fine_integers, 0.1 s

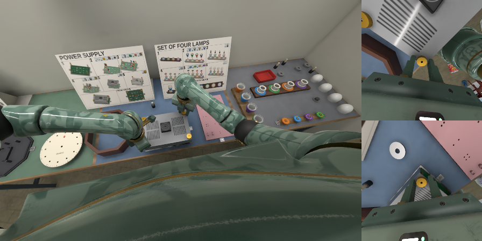R 425 -98 70, 0 0 -100, -60 -80 0, 32. L 295 122 71, 0 1 -100, -91 -41 0, 32. Base. Camera 101 -13 629, 44 -9 -89, -21 -98 0
42500,-9819,7009,-29799,9932,-42,3241,29451,12152,7139,-26337,16975,119,3245,0,0,0

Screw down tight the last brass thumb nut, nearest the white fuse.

42537,-9818,7066,-31321,2291,-33,3240,29484,12157,7202,-29869,9447,29,3245,-2,0,1
